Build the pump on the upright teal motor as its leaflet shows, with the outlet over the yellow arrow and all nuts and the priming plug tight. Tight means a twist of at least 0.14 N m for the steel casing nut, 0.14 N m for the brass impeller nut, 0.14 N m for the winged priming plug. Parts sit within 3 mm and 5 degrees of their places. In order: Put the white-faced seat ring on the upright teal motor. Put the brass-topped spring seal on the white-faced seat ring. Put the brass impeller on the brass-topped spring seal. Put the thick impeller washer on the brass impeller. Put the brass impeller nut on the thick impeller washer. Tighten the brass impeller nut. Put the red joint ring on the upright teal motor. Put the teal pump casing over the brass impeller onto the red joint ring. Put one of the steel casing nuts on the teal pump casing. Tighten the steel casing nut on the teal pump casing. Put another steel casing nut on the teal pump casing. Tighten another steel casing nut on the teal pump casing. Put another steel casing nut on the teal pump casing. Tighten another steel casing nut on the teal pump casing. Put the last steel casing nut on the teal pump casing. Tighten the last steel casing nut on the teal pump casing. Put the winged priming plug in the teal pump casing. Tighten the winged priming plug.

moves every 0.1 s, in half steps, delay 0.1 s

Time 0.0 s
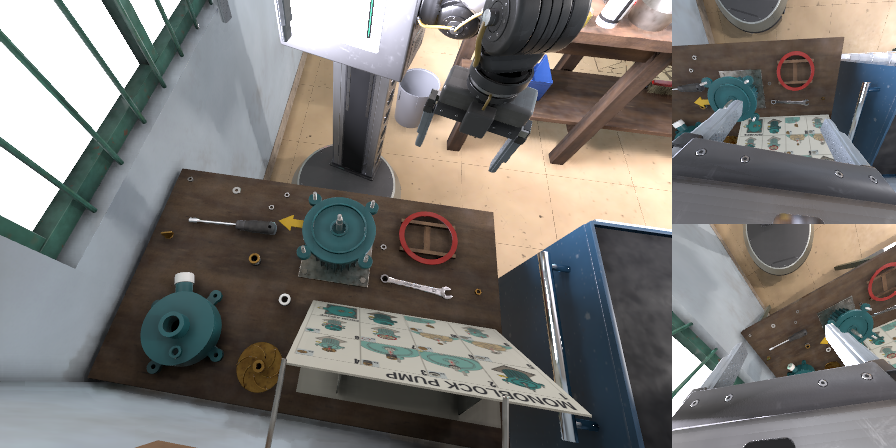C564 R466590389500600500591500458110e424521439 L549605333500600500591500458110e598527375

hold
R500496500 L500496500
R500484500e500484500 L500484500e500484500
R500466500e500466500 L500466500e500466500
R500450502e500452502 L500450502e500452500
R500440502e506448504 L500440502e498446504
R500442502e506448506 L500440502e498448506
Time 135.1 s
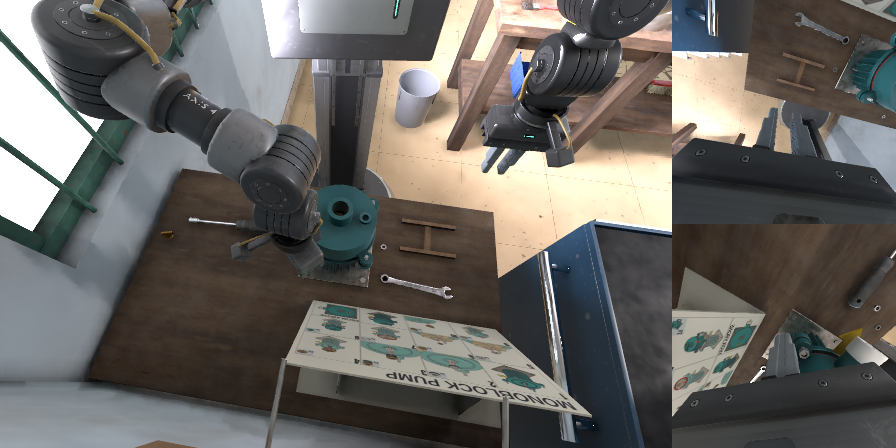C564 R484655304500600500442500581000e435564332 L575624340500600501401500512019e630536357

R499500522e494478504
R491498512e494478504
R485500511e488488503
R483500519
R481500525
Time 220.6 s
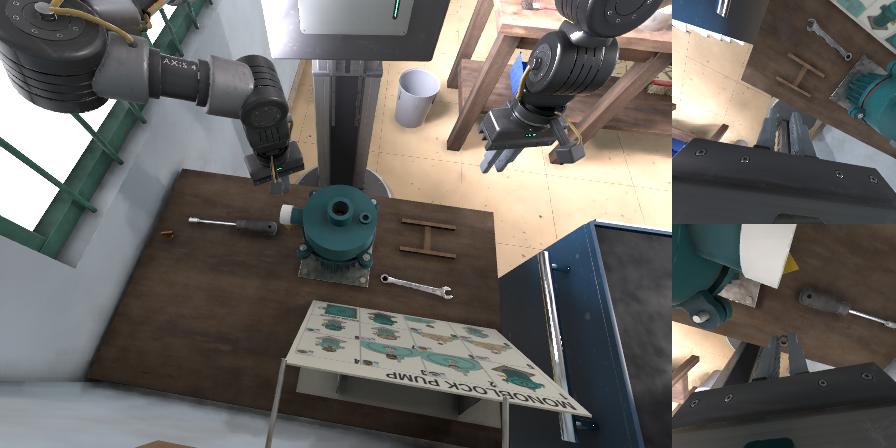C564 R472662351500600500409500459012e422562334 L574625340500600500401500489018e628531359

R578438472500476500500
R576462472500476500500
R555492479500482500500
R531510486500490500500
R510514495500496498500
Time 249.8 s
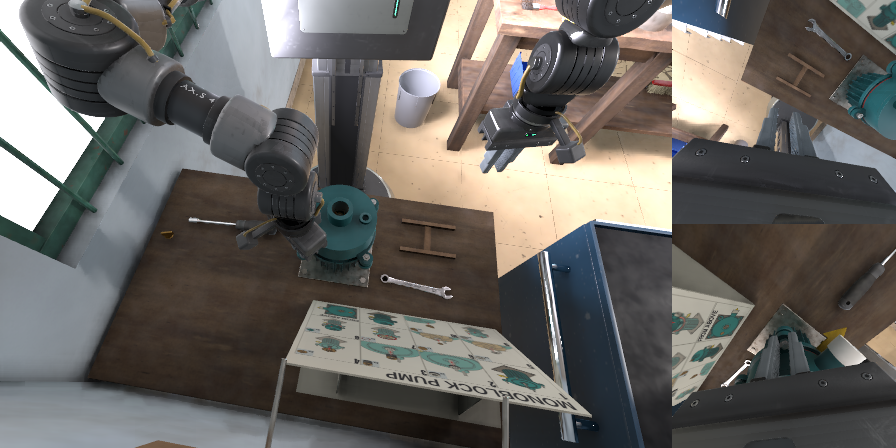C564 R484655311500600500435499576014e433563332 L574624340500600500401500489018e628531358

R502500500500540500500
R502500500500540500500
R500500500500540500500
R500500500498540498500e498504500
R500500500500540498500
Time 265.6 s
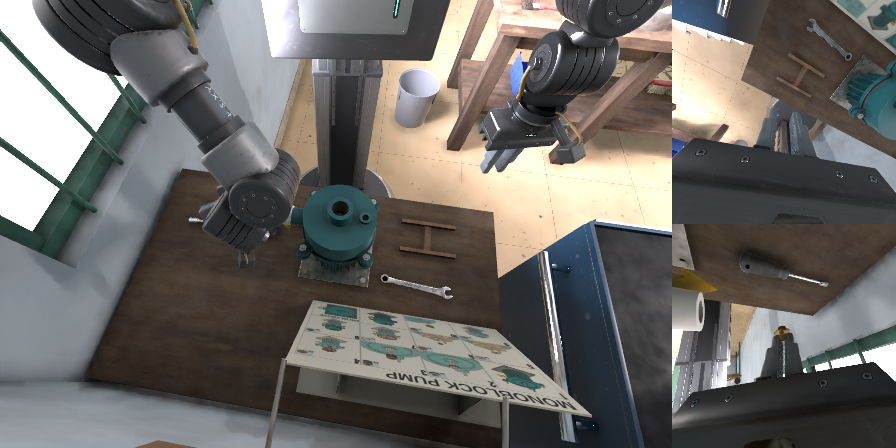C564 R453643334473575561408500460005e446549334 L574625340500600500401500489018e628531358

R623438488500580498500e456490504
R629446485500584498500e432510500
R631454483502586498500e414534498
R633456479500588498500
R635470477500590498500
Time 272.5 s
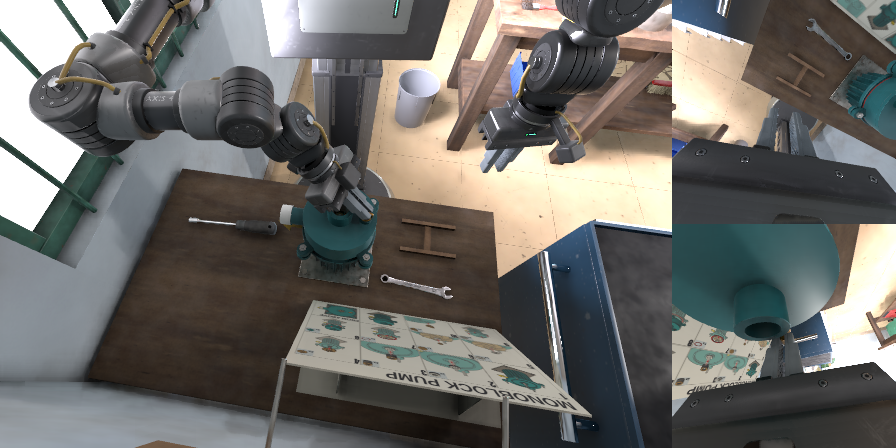C564 R517639323562574474538500592005e412589338 L574624340500600500401500489018e628531358

R500502498500532502500
R500502498500524500500
R500502498500514500500
hold
hold
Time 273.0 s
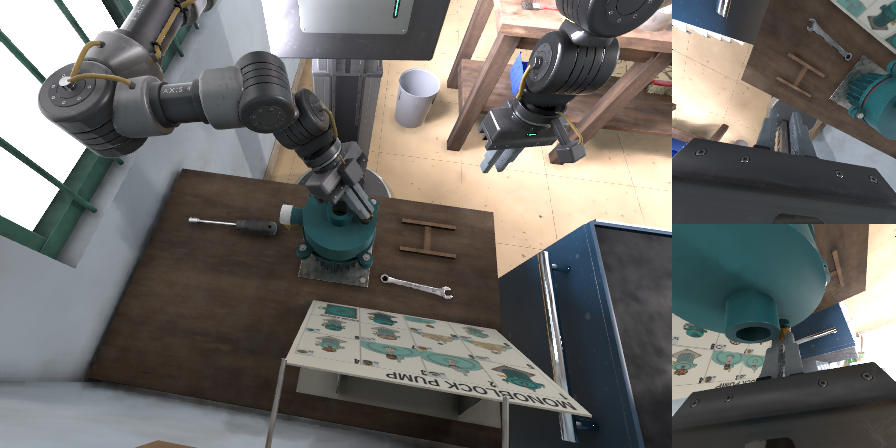C564 R517639323556574463555500583005e418587336 L574624340500600500401500489018e628531358

hold
R500500500
R500498500
hold
hold
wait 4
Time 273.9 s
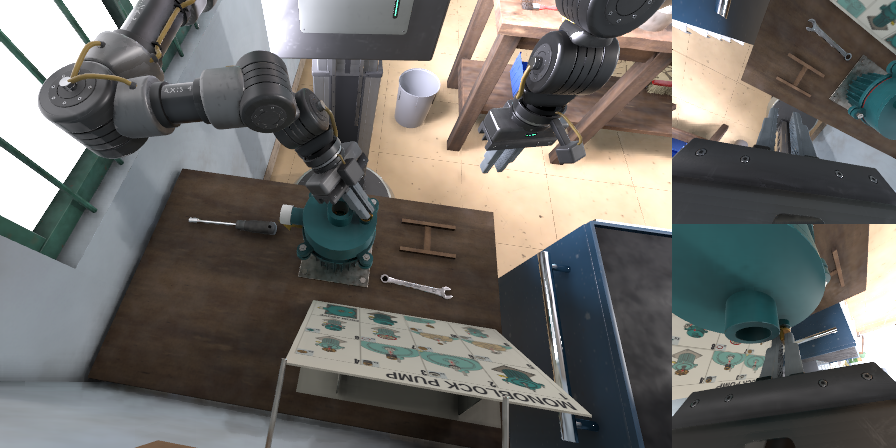C564 R517639323556574463555500583005e418587335 L574624340500600500401500489018e628531358

hold
hold
R500498500500500500514
R500500500
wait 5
R500490500
R500480500
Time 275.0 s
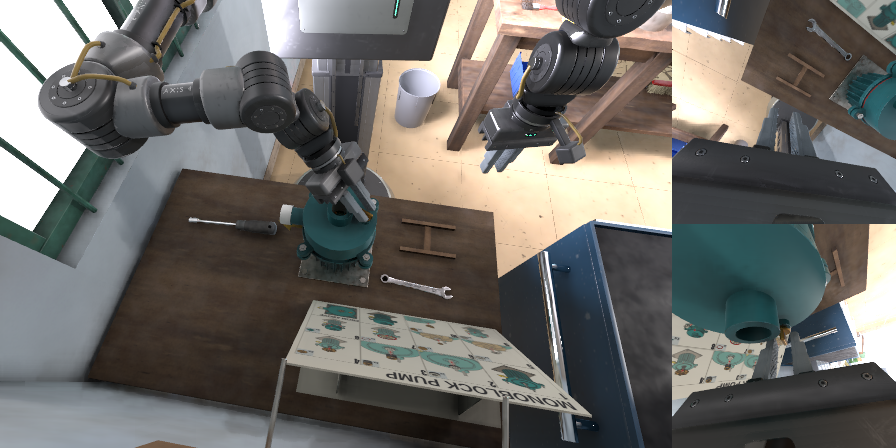C564 R517639323556574463555500583019e418587335 L574625340500600500401500489018e628531358

R500474500
R500476502502496502500
R502486506505472510500
R504496508511446521500
R504504508511428527500
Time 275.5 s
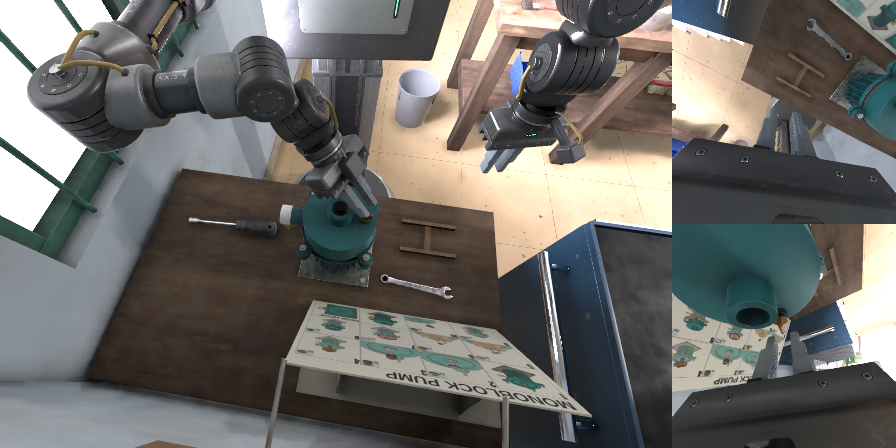C564 R517634323556576467551501586019e418582335 L574625340500600500401500489018e628531358

R502504508508424530500
R500502508504424532500e555446485
R500502508502424532500e569440484
R500502506498426532500e581424488
R498504504492426532500e588412495
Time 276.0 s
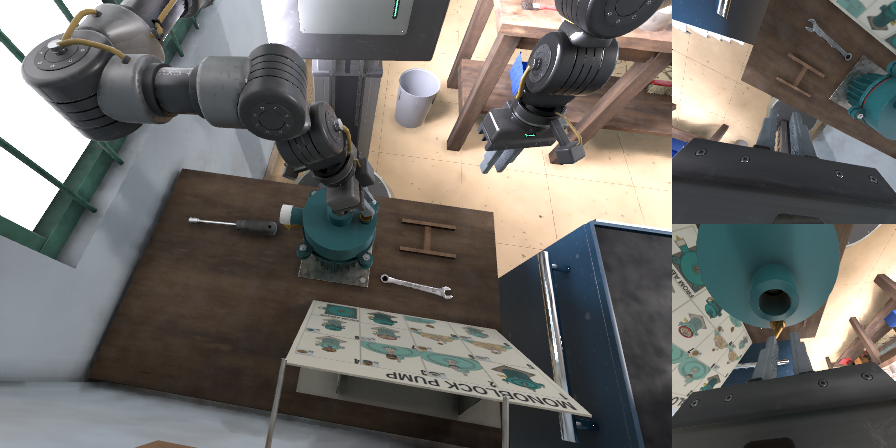C564 R517635325544590503492500600019e427572332 L574625340500600500401500489018e628531358

R496502500488424529500
R494500498485424527500e594420509
R496500496483426527500e591424515
R496500494477426525500
R498502492475426521500
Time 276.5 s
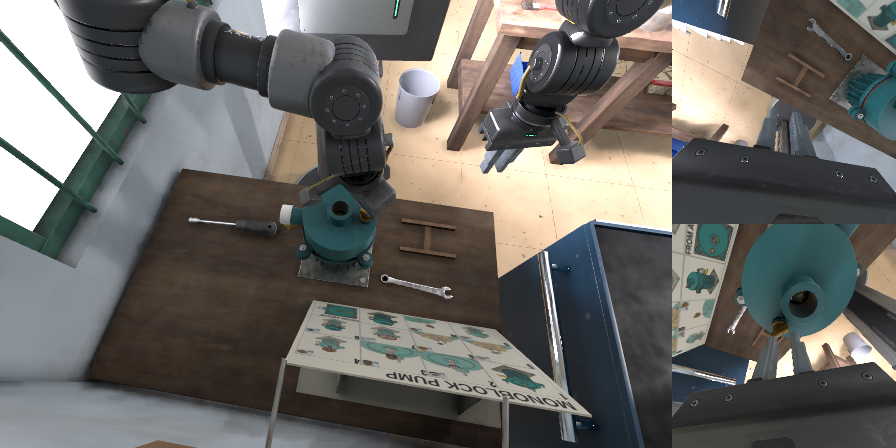C564 R517635325515598513435500576019e448553333 L574625340500600500401500489018e628531358

R498502492475422517500
R498500494482408509500e539462518
R498500498492390504500
R498500500498380500500
R500500500500378498500
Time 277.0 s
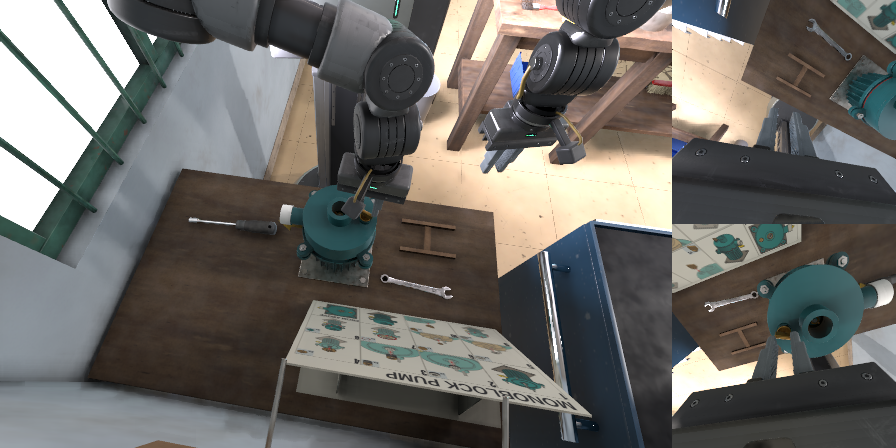C564 R516636324499600500401499514019e461543337 L574625340500600500401500489018e628531358

R500500500500376498500
R500502500500384500500
R498518500500422500500
R500532500
R500530500
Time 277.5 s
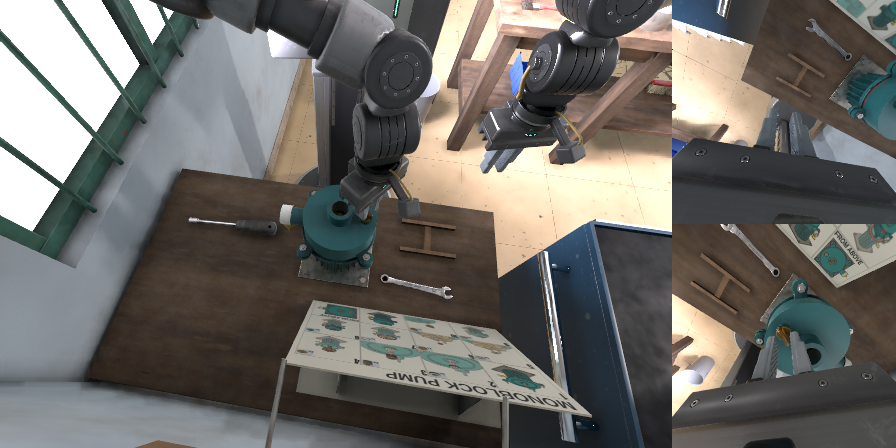C564 R516637323499600500429500429019e463539339 L574624340500600500401500489018e628531358

R500514500500500500500
hold
R500500502
hold
R500500500500500500481
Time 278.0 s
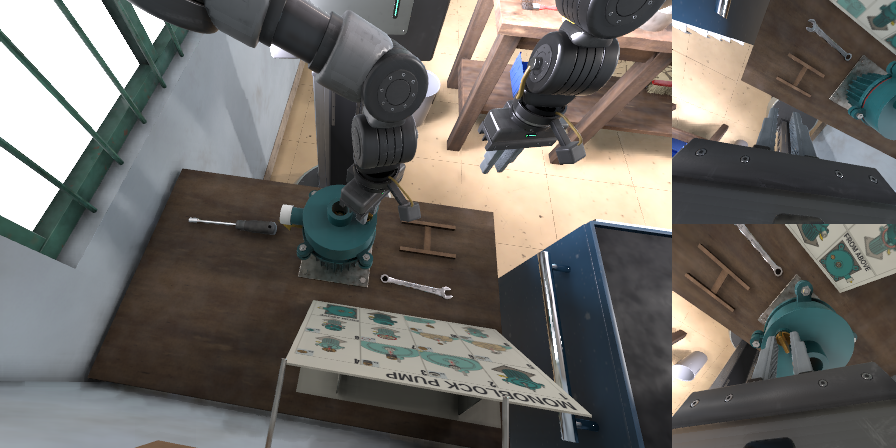C564 R516641324500600500431500427019e464541338 L574625340500600500401500489018e628531358

hold
hold
hold
hold
hold
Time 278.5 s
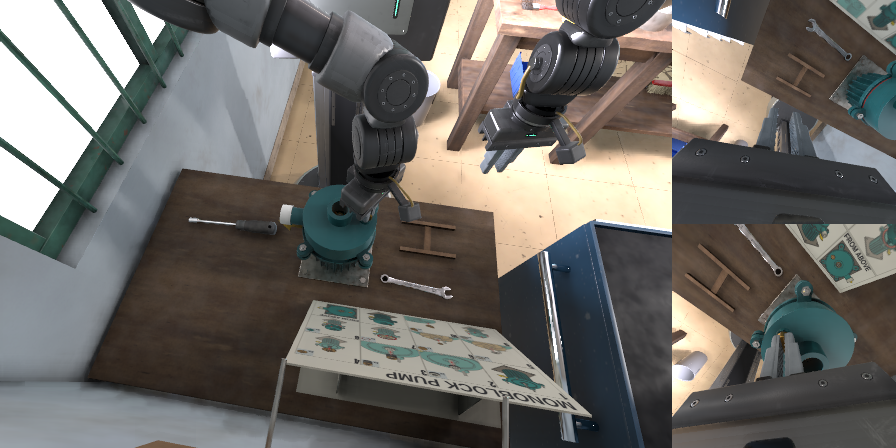C564 R516641323500600500431500427005e464542338 L574625340500600500401500489018e628531358

R498500500500524500500
R498500500500566500500
R500500500500600500500
R500500502500614500500
R500500502500618500500
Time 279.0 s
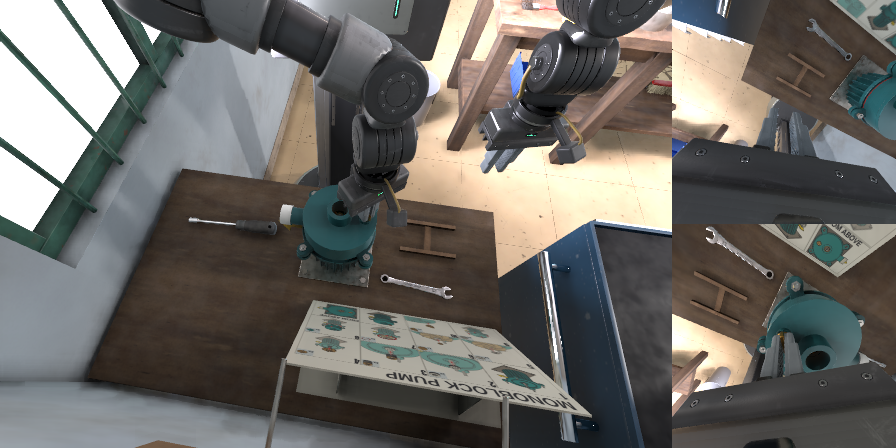C564 R516641323500600500410500456005e462544337 L574625340500600500401500489018e628531358

R500500502500618500500
R500500502500618500500e490524491
R500500502500618500500e498506498
R500500502500618502500
R500500502500618502500e502500500
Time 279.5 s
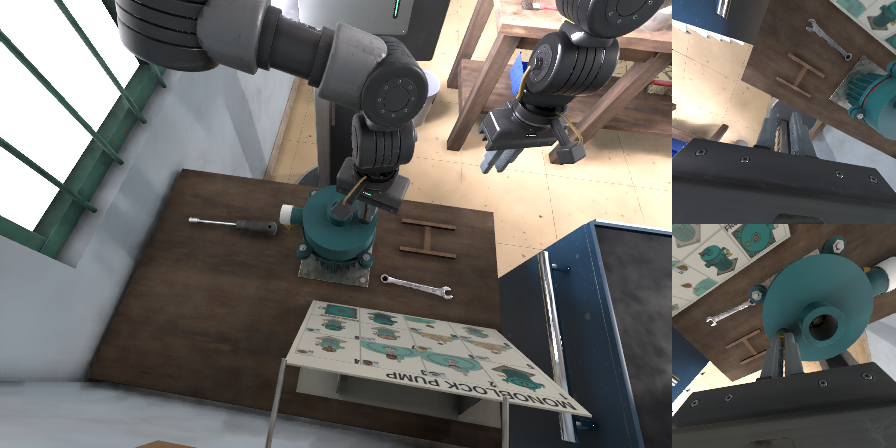C564 R516641323500600500413500549005e460550335 L574625340500600500401500489018e628531358

R500500500500618502500e500500500
R500500500500618502500e500500500
R500500500500620502500e504496502
R500500500500620502500e506496502
R500500500500618502500e506490504
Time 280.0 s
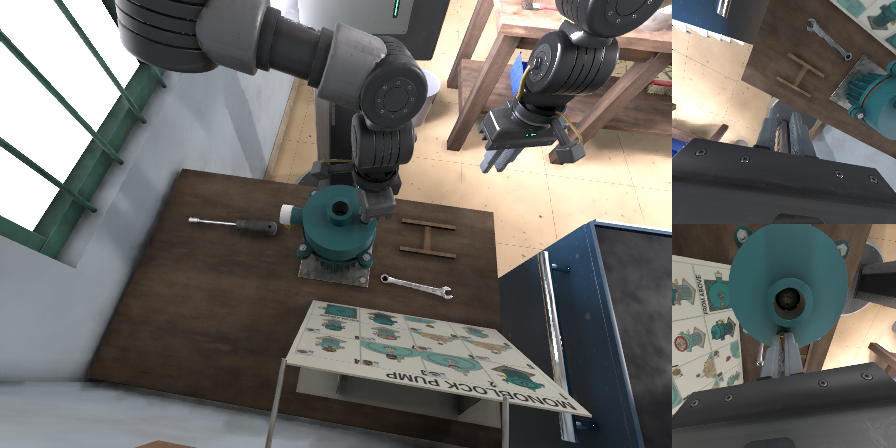C564 R516641324500600500492500600005e460550335 L574625340500600500401500489018e628531358

R500500500500618502500
R500500500500618502500e500514496
R500500500500618502500e502506498
R500500500502596500500e506494502
R500500500502552500500
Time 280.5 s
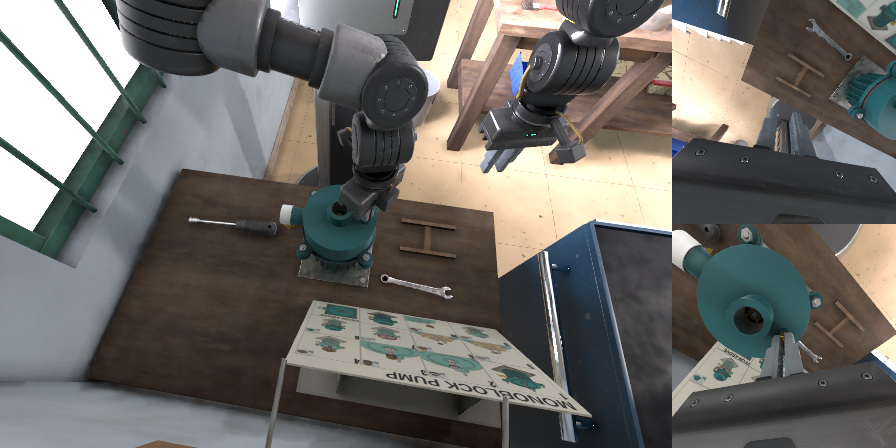C564 R516641324500600500578500562005e460551335 L574624340500600500401500489018e628531358

hold
hold
hold
R500500500500500500518
hold
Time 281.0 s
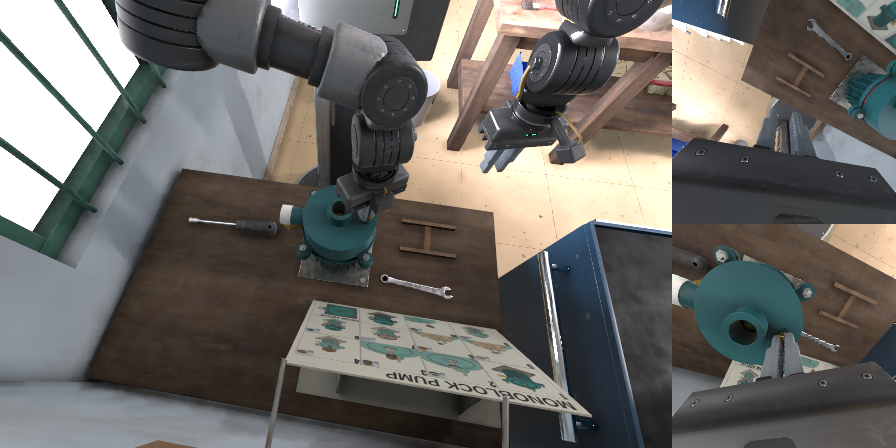C564 R516641324500600500590500543005e460550335 L574624340500600500401500489018e628531358

hold
hold
R500496500
R500482500
R500470500500494500500
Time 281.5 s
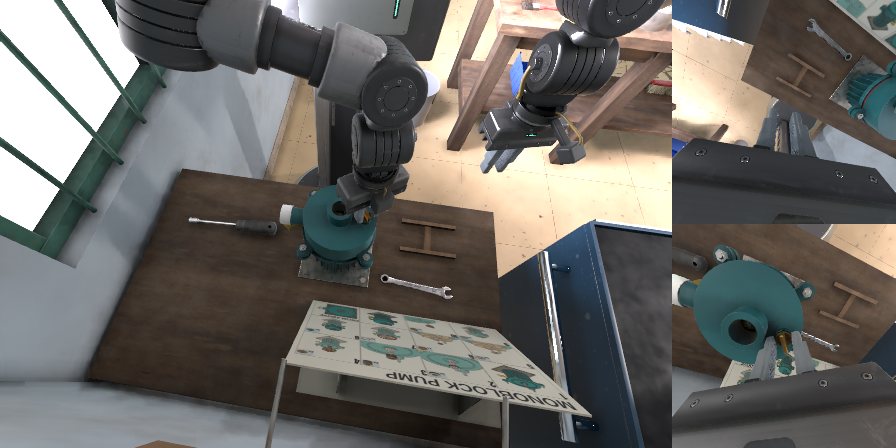C564 R516641324500600500590500543023e460550335 L574625340500600500401500489018e628531358

R500474500500456500500
R500488500500412500500
R500498502500382500500
R498500500500376500500e511468513
R500500500500378500500
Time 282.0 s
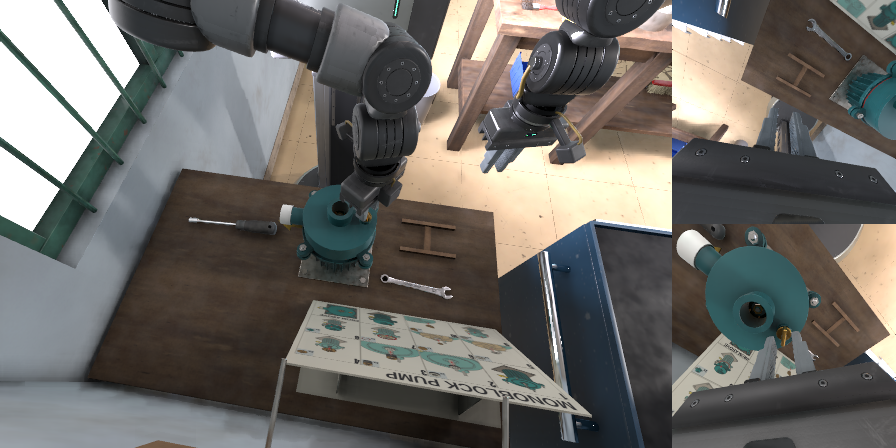C564 R516637323500600500561500579023e460545337 L574625340500600500401500489018e628531358

R500498500500376500500
R500498502500374500500
R498500500500376500500e513470515
R498500500500378500500
R500500500500376500500
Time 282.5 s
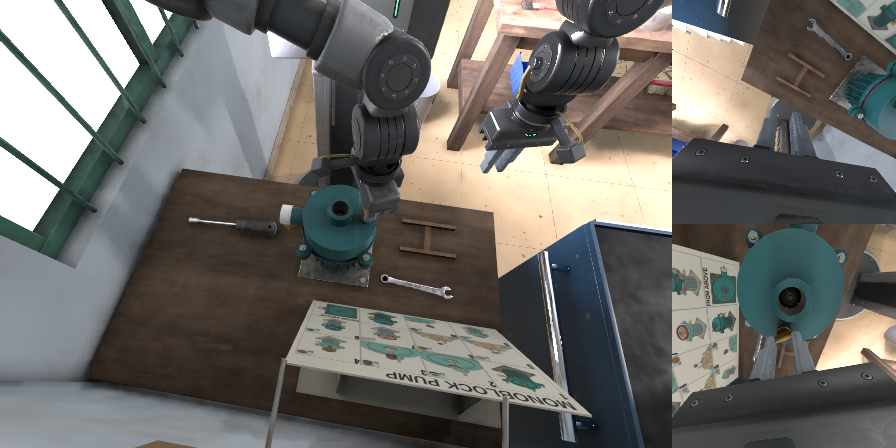C564 R516637324500600500465500594023e463538340 L574625340500600500401500489018e628531358

R500498502500376500500
R500500500500376500500e517474517
R500498500500376500500e509484511
R500500500500374500500
R500500500500376498500e498500500
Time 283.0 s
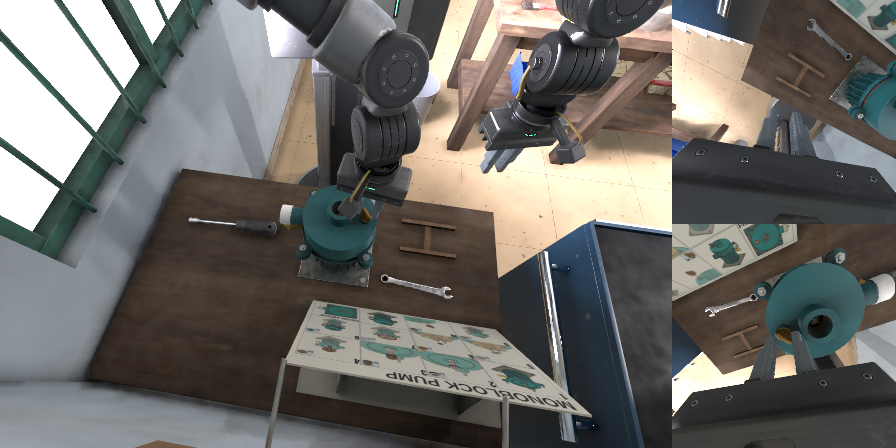C564 R516637324499600500402499519023e467532343 L574625340500600500401500489018e628531358

R498500500500378498500e494502498
R500500500502376498500e494504496
R498500500500376500500e500500500
R500500500500376500500e504498502
R500500502500376500500e498504498
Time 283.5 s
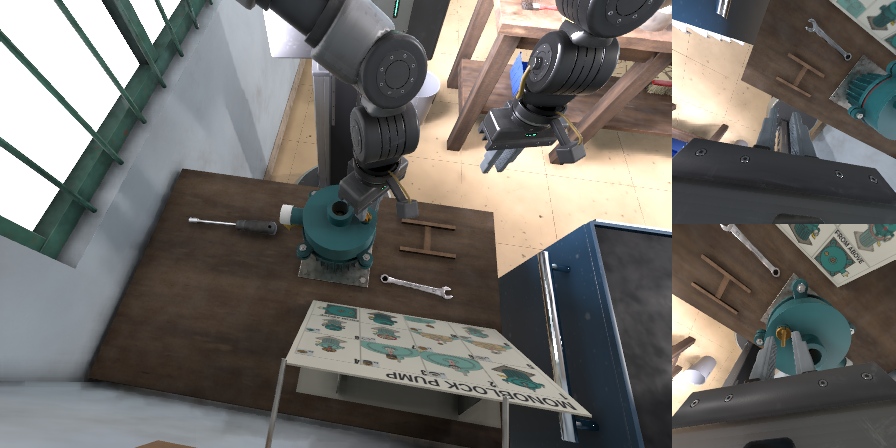C564 R516637323500600500432500426023e466532343 L574624340500600500401500489018e628531358

R500498500500376500500
R500500500500376500500e498500500
R500500500500374500500e502498502
R500500500502378498500e494506496
R500498500500378500500e496502498
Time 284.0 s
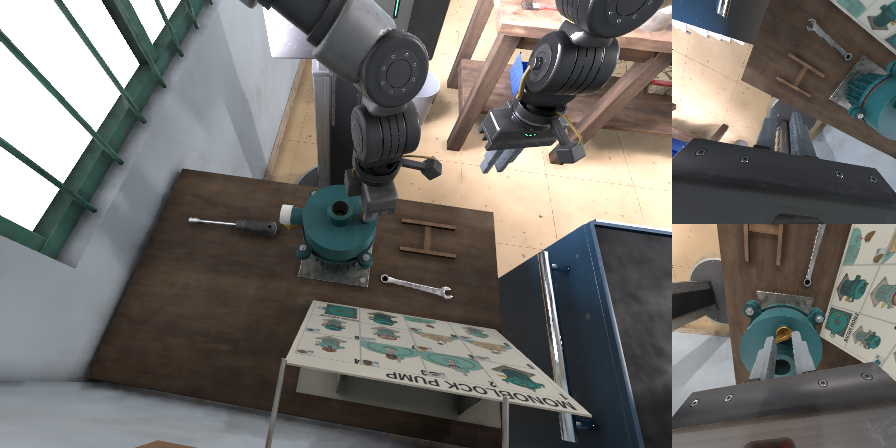C564 R516637324500600500528500404023e467532343 L574625340500600500401500489018e628531358

R500500500500376500500
R500500502500374500500
R500502500500384500500
R500516500500420500500
R500528500
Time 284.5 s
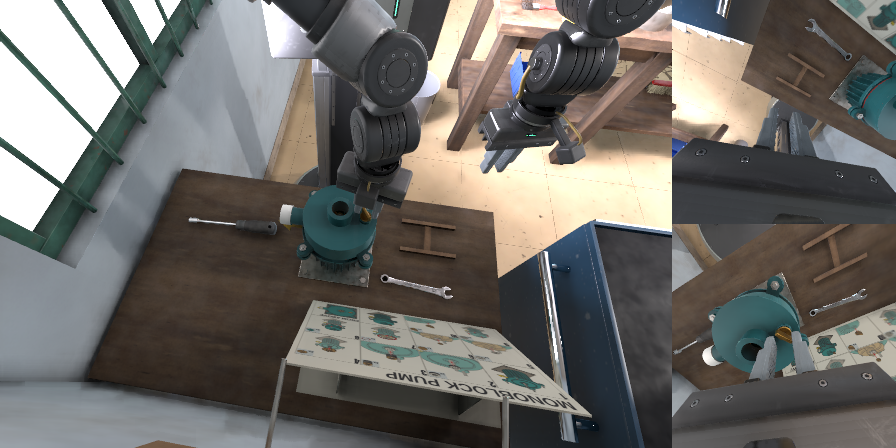C564 R516637324500600500596500472023e468530345 L574625340500600500401500489018e628531358

R498526500
hold
hold
R500500502
hold
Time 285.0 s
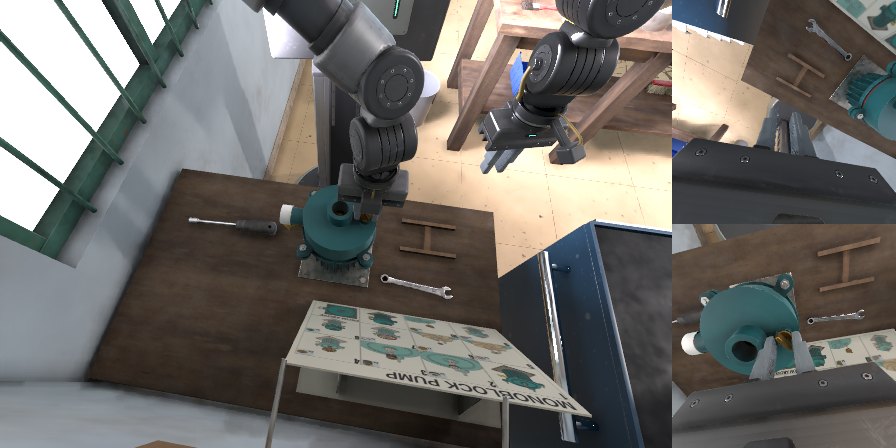C564 R516641323500600500599500488023e470532344 L574625340500600500401500489018e628531358

R500500500500500500477
R500500500
hold
hold
hold
